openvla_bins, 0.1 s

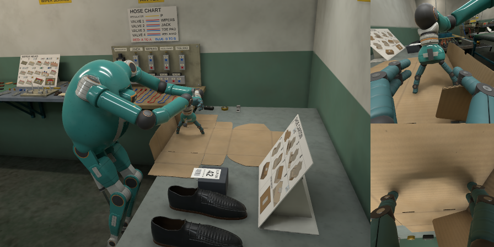R 29 46 1813, 10 73 67, -98 -5 21, 126, tips 0 -75 145, 12 73 147, -12 74 147. L 37 -89 1832, -21 45 -87, -95 12 29, 80, tips 0 49 146, 12 -49 147, -12 -48 147. Base. Camera 735, -6 -93 -37

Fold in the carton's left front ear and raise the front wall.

128 128 128 128 128 128 237 128 128 128 128 128 128 128 128 128 142 119 128 128 128 129 162 128 128 128 128 128 128 128 128 128 128 128 128
